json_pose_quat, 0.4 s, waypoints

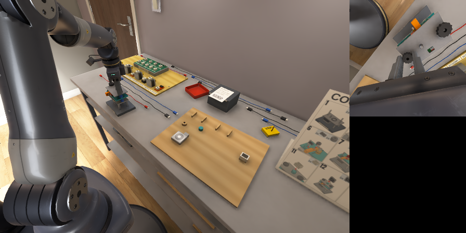R 457 277 124, 1 1 -100, 61 79 1, 24. Base. Camera 99 -297 522, 60 44 -67, 59 -81 0
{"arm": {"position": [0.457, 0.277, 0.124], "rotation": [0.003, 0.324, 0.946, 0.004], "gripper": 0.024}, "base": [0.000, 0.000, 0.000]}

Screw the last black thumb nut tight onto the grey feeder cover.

{"arm": {"rotation": [0.002, 0.698, 0.717, 0.003], "gripper": 0.000}}
